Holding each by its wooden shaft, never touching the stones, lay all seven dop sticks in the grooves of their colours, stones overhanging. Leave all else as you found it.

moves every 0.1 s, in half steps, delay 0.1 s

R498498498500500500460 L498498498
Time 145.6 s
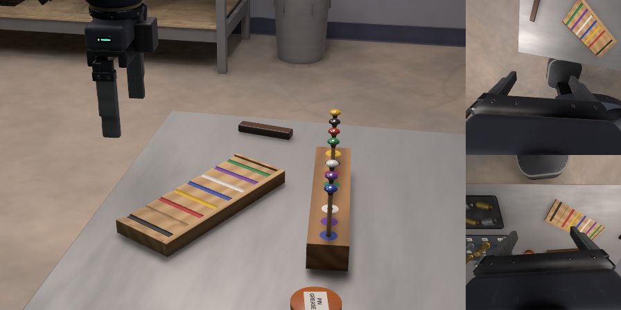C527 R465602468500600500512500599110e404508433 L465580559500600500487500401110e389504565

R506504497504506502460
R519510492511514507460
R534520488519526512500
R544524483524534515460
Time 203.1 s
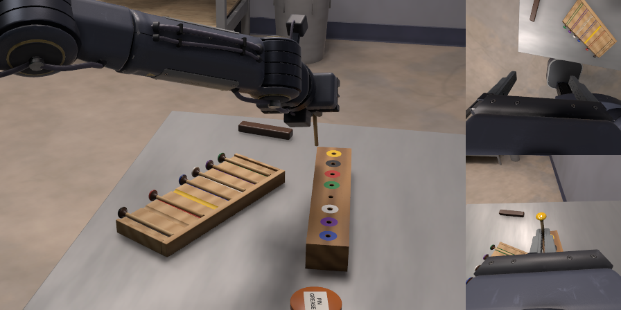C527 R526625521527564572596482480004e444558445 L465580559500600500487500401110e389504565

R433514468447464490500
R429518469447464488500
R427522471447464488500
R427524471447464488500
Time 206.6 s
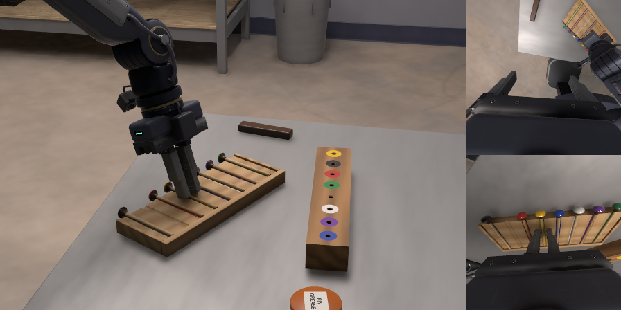C527 R481649502527594477564500577013e417539485 L465580559500600500487500401110e389504565

R496460500
R494448501
R496454503
R496476502
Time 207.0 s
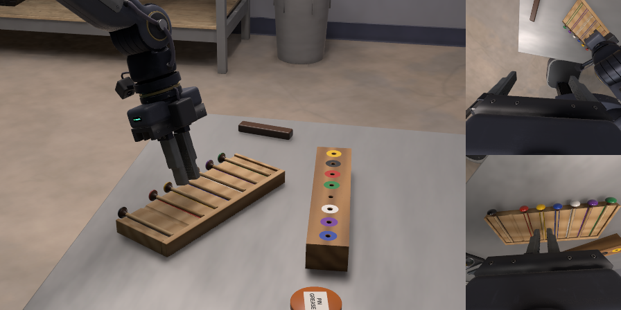C527 R481641502527594478564500577013e415534483 L465580559500600500487500401110e389504565

hold
R498498498
hold
hold
R494468503500500498540
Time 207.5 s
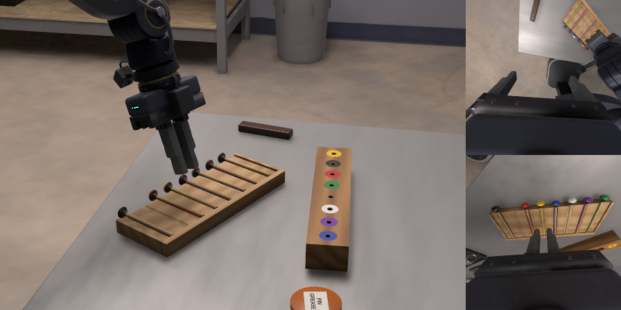C527 R481640502527594477564500577013e415533483 L465580559500600500487500401110e389504565

R487436508500500498540e482466482
R482416512500500500540e475456475
R481418510500500502540
R485426510500500500540
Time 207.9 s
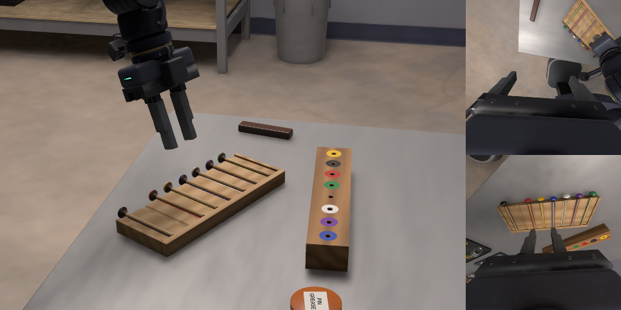C527 R478625504527594478564500577045e410526479 L465580559500600500487500401110e389504565

R487438508500500500540
R492464503500500500540
R496488500500500500540
R498498498500500500530
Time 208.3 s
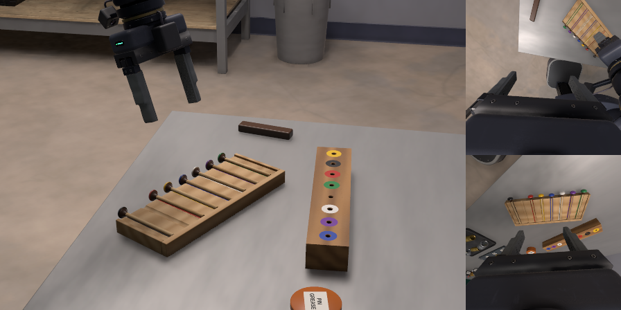C527 R476617506527594478564500577095e407522477 L465580559500600500487500401110e389504565

R498500498
hold
hold
hold
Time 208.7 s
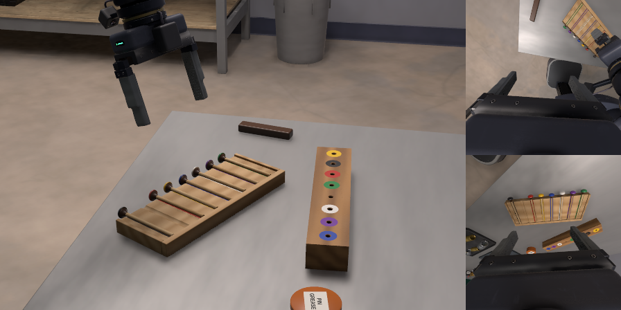C527 R476617506527594478564500577110e407522477 L465580559500600500487500401110e389504565

hold
hold
hold
hold
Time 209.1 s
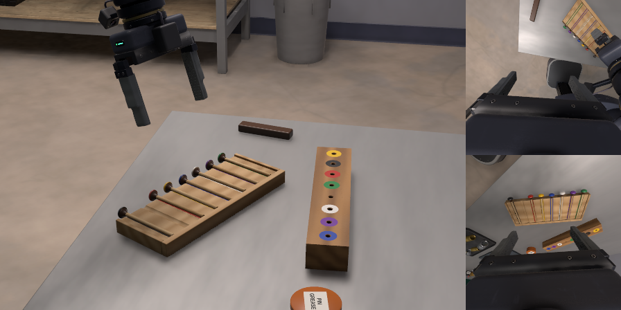C527 R476617506527594478564500577110e407522477 L465580559500600500487500401110e389504565

hold
hold
hold
hold
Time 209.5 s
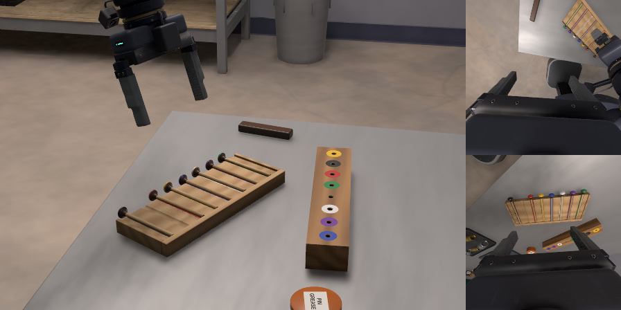C527 R476617506527594478564500577110e407522477 L465580559500600500487500401110e389504565

done
